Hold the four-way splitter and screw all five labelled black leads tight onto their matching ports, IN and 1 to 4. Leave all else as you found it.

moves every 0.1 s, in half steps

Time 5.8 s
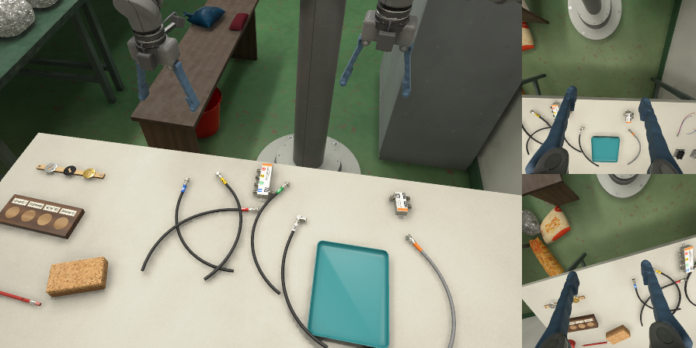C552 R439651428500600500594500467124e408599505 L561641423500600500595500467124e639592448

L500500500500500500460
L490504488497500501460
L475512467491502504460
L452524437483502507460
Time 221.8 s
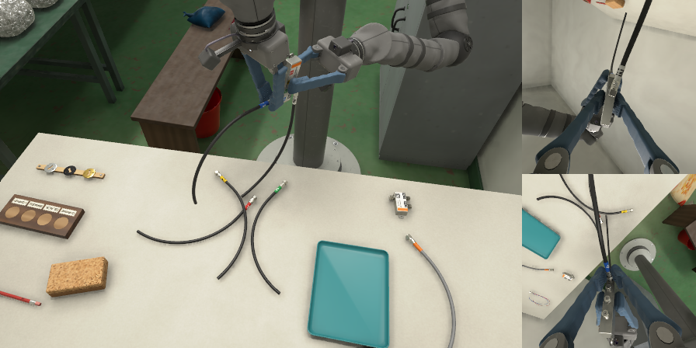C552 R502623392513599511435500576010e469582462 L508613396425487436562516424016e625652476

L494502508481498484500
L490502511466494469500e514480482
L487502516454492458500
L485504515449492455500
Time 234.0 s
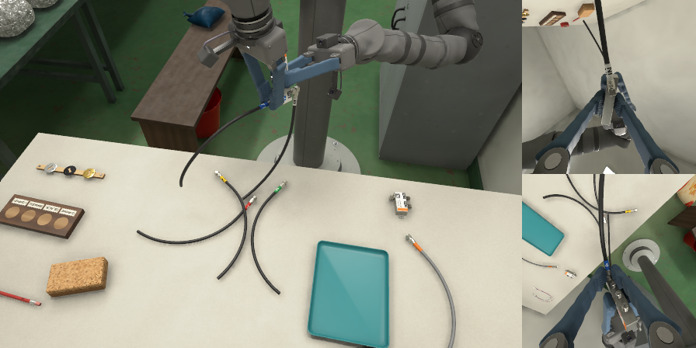C552 R502623392515599507434505575010e465584462 L505614399424488436564464432016e628646471

R499500502505502503508
hold
R502500501
hold
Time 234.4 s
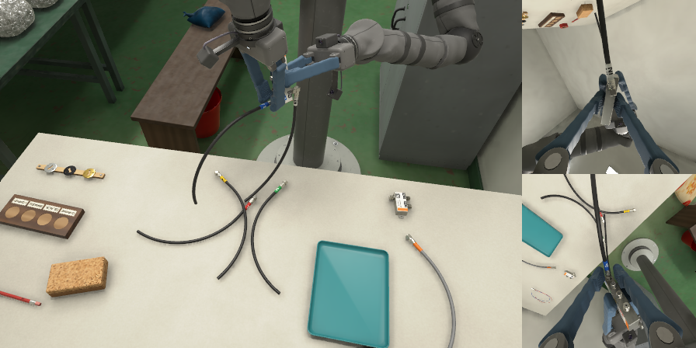C552 R502623392515599509435503576018e466583462 L505614399424487436563461433016e628646471

hold
L500500500501500503500
R499500497 L507498495523504521500
R497500496 L513496489550508546500
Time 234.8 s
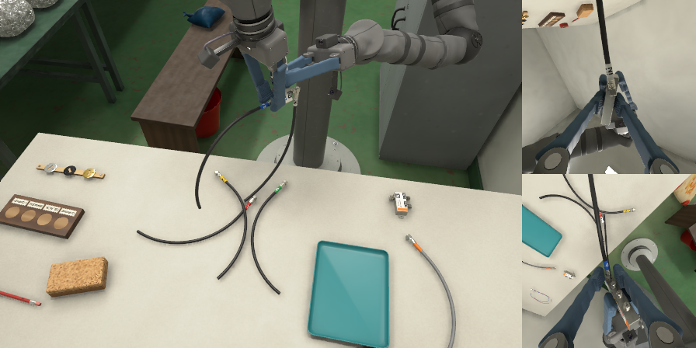C552 R502623392514599509435502576018e467583462 L505614399424487436564464432016e628647472

L521496481578512567500
L524498476592514579500
L524504472596516584500
L524510472595516585500
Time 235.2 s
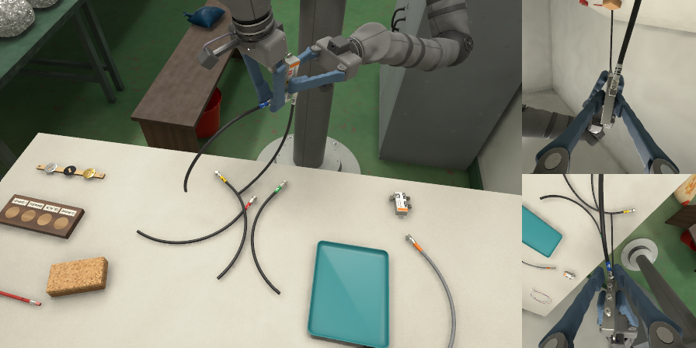C552 R502623392514599509435502576018e467583462 L508614396425487436562519424016e625652477

L518510478575512568500
hold
hold
L501500498
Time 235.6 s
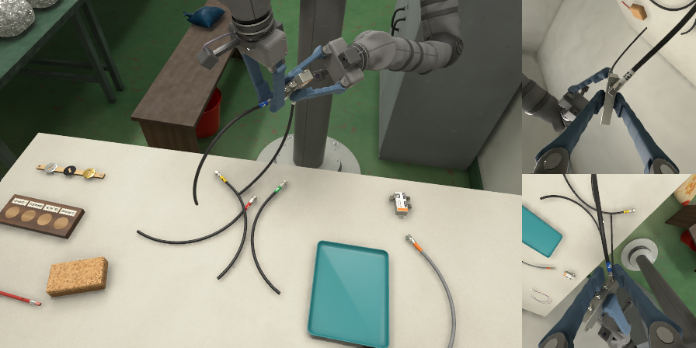C552 R502623392514599509435502576018e467583462 L511615393425486435547558434016e622656481

L500500500504500502500
hold
hold
hold
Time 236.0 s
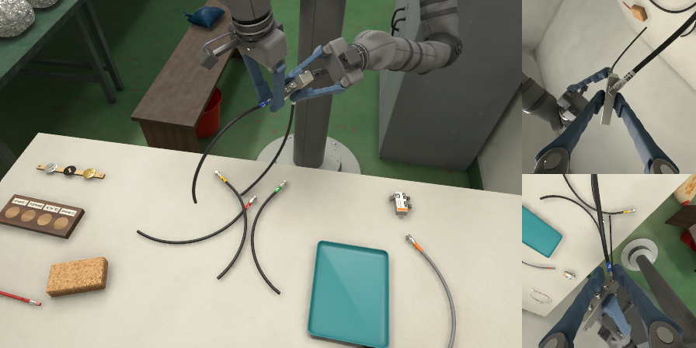C552 R502623392514599509435502576018e467583462 L511615393425487435546560435016e622656481

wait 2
R498498499504500502500
R497498501504502505500
hold
R499498502
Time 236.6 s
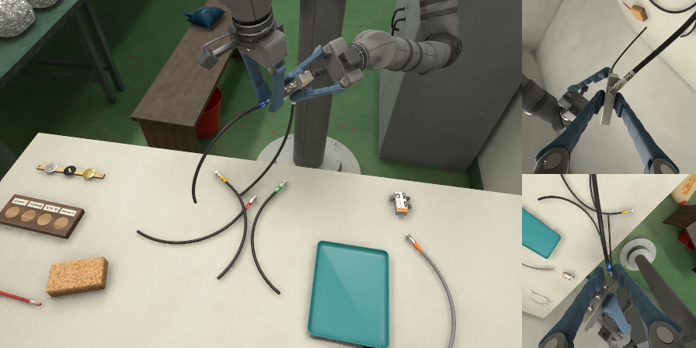C552 R501623392513599511435500576018e469581462 L511615393425487435546560435016e622656481

hold
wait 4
R500502500
hold
hold
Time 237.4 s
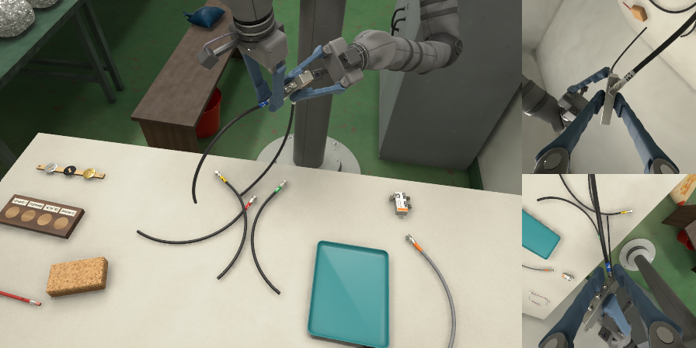C552 R501623392512599511435499576018e469581462 L511615393425487435546560435016e622656481

hold
hold
R500500500500500500482
hold
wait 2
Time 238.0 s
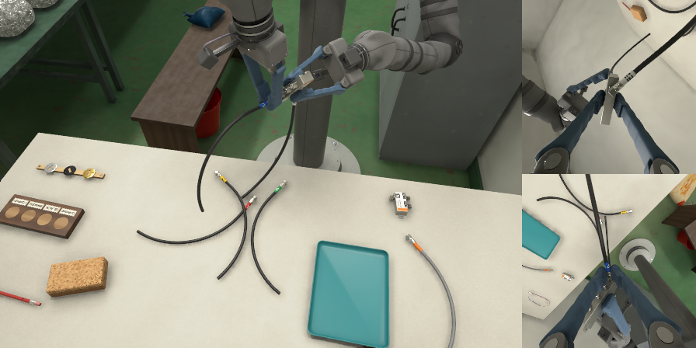C552 R501623392512599511435499576008e469581462 L511615393425487435547560435016e622656481

hold
hold
hold
hold
